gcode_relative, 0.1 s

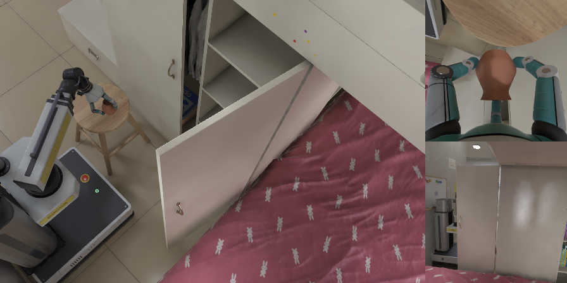R 499 133 573, 26 -46 -85, 96 5 27, 66, tips 0 -42 146, 36 20 146, -34 20 146. Camera 64 -782 2356, 34 22 -91, 69 -72 9

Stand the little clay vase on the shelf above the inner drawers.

G91 G1 X6.3 Y-11.1 Z-0.1 A-0.2 B-0.1 C0.9 S51.5
